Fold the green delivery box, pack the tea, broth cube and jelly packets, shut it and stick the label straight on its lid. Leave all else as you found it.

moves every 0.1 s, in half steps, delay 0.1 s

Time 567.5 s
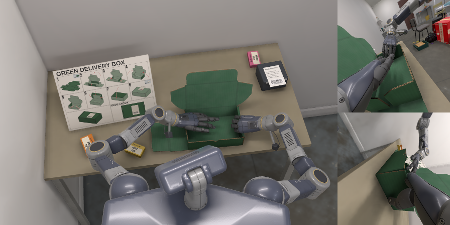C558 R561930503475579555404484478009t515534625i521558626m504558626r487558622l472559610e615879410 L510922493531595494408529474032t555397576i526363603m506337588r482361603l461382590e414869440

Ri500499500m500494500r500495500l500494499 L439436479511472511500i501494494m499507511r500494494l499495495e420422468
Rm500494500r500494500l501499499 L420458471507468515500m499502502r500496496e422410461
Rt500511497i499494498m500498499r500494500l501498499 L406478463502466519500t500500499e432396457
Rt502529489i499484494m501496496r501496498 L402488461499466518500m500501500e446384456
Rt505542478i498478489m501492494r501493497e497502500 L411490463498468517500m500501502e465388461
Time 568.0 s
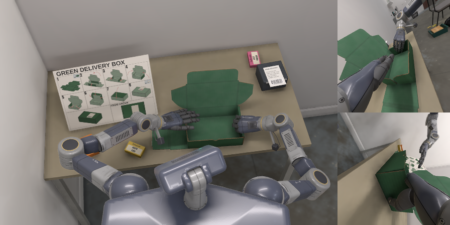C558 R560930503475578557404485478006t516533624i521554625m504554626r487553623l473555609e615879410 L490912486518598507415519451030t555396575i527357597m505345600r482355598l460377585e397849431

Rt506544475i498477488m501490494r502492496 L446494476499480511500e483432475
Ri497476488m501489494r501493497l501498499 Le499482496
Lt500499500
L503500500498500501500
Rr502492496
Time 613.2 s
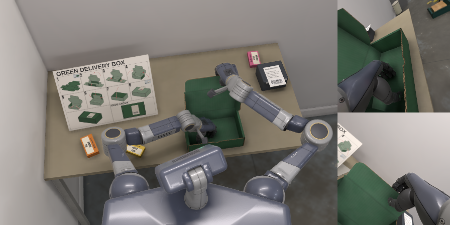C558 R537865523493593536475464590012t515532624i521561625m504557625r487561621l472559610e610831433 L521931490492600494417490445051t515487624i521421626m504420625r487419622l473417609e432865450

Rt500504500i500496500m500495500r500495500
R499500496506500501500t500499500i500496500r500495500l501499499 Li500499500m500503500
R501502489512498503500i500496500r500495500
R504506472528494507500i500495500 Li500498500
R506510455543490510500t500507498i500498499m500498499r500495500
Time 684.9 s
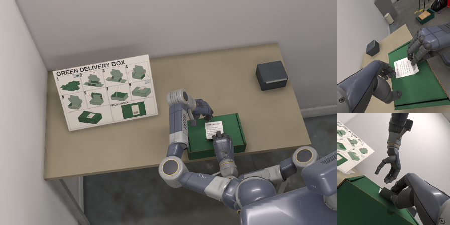C558 R532911478489558581488419557000t516543622i521552626m506552624r486545620l473547609e612870428 L516904495491600499408491462045t515483624i521423625m504423625r488422622l472421609e490853413

R506504501498496501500m499486491r504490494 L513508500
R504506502498492501500 L518512501e504502505
R504504502500492500500 L521514501e504502505
R504504502500492500500m501488493r499495496 L521514501
R504506505498492501500 L520514500
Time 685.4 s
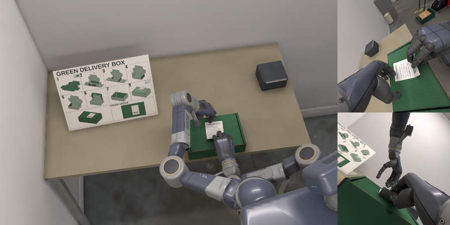C558 R532911478485558580484419556000t516543622i521552626m503551624r491545620l473547609e614870430 L520907496491600499408491462045t515483624i521423625m504423625r488422622l472421609e490854414

R504506505498494501500 L516510501
Rm497486492r500495496
hold
hold
Rm500488493r501494497
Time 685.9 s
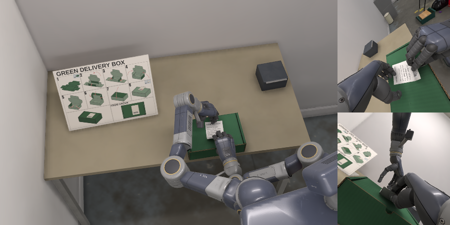C558 R532911478482558579482419556000t516543622i521552626m504551624r488545618l473547609e617869432 L522909496491600499408491462045t515483624i521423625m504423625r488422622l472421609e491855414

R502502503
R502500503
R502496503t501529484m497486491r502493496
R501494502
R501492502
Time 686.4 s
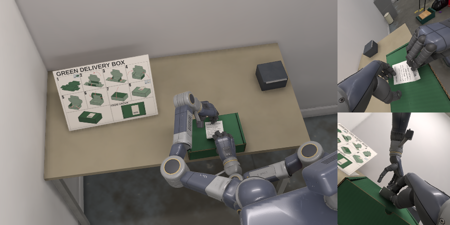C558 R532910479482559579482419556000t516543622i521552626m506550624r488544619l473547609e617869433 L522910496491600499408491462045t515483624i521423625m504423625r488422622l472421609e491855414

Rt502529484i497472483m500488493r501495497
R503498498
hold
Ri497471483m502490494
hold
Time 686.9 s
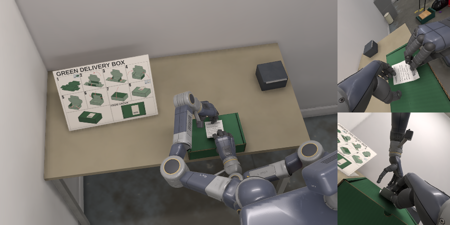C558 R532910479482559579482419556000t515543622i521552625m502551624r489542617l473547609e617869433 L522909496491600499408491462045t515483624i521423625m504423625r488422622l472421609e491855414

R503500498500496500500
R500500497500494500500
R500498497500494500500
R500498497500494500500
R502500499500494503500
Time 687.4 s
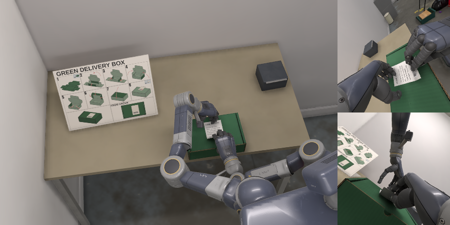C558 R532910479479559578479419555000t515543622i521552626m501551624r489542617l473547609e619869435 L522909496491600499408491462045t515483624i521423625m504423625r488422622l472421609e491855414

R502500499500494503500
hold
hold
R500498500500502503500m504489493r501498499 L502500499
R501498502499502508500 L502504499
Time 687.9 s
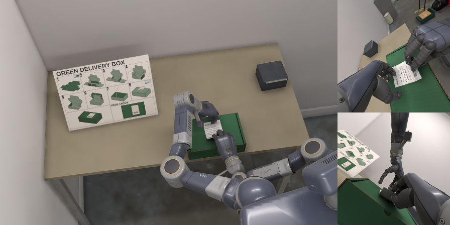C558 R531910479476559577479419555000t515543622i521552626m504551624r489542617l473547609e620868435 L522909496491600499408491462045t515483624i521423625m504423625r488422622l472421609e491855414

R503500500499502508500i497470482m501487492r500498499 L502506499
R503500500499502506500m497485491r500499499 L503508498
L503514498
Rr501497498 L502516499
Rm500486492r500498499 L502510499
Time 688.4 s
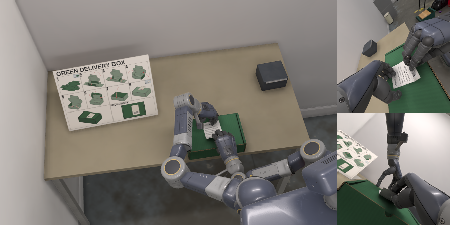C558 R531909479475558577484419556000t515543622i521552625m505552624r489543618l473547609e620869435 L522912496491600499408492462045t515483624i521424625m504423625r488422622l472421609e492857414

hold
Li500499501
L499504498
Rt503528485m502487492r501497498
R499502498500504500500
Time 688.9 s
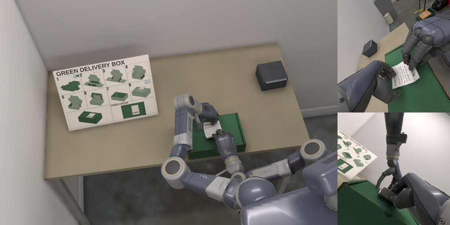C558 R531909479474558577484418556000t515543622i521552626m503552625r489543618l473547609e620869435 L522912496492600499408492462045t515483624i521424625m504423625r488422622l472421609e492857414

R496502498500508500500 Li500498500
Rr500499499
hold
R500502500 Li500498501
hold
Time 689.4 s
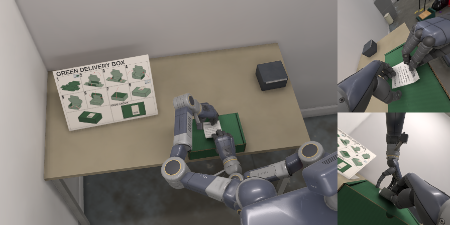C558 R531909479477558578486418556000t515543622i521552625m502551624r489544618l473547609e617869433 L522913496492600499408492462045t515483624i521424625m504423625r488422622l472421609e492857414

Li499497501
Rt502522489i498477487m502490494
Rt501508497i499492497m501497498r500499500 L499506498
R500500500t500499500i500501500m500501500r500501500l500501500 L500508500
R500498500t500498500i500502500m500502500r500502500l500502500 L500508500500500503500i500497500
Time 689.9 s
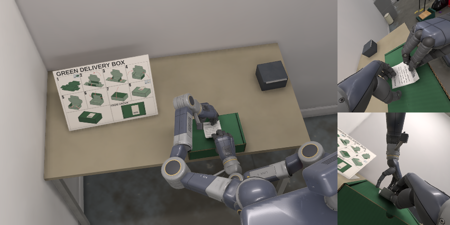C558 R531909479477558578486418556000t515543622i521553626m502552625r489544619l473548609e617870433 L522912496492600499408492462045t515483624i521424626m504423625r488422622l472421609e492857414

Rt500496500i500503500m500503500r500504500l500504500
R501496502t500495500i500503499m500504499r500504500l499505500 Li500496500
Rt500485501i500512499m500511500r499518502l500514501
R503496500t501482502i500511500m501511501l499514501
Rt501481503r499511502
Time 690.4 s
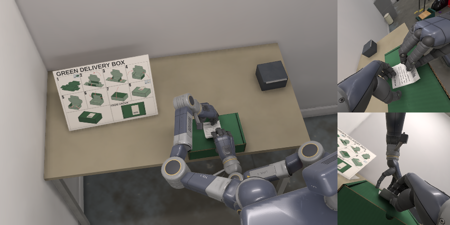C558 R531909479477558578486418556012t515535622i521562625m502561624r488557620l472559609e617869433 L522913496492600499408492462045t515483624i521424625m504423625r488422622l472421609e492857414

Rt501487502r499506501l500507500 Li499496501
Rt501492501m501501500
R502500499t501492500i500504500m501504500r500506501l500507500
R501498489t500495500r500505501l500505500 L500508500
R505498476t500496500
